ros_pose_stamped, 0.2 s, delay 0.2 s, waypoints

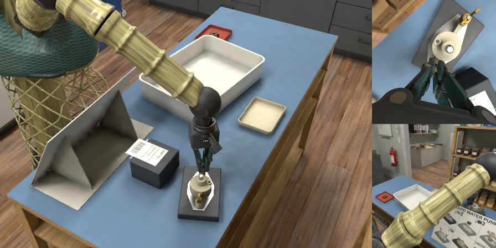R 731 -650 90, 0 0 -100, -96 -29 0, 8. Base. Camera 798 -1484 989, -11 74 -67, 99 14 0
pose: {position: {x: 0.7308, y: -0.6499, z: 0.0900}, orientation: {x: -0.804, y: 0.594, z: -0.001, w: 0.001}}
gripper: {position: 0.0076}
base: {forward: 0.0000, left: 0.0000, turn_left: 0.000}

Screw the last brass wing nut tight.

pose: {position: {x: 0.7314, y: -0.6491, z: 0.0902}, orientation: {x: -0.808, y: 0.590, z: -0.001, w: 0.001}}
gripper: {position: 0.0340}
base: {forward: 0.0001, left: 0.0000, turn_left: 0.001}
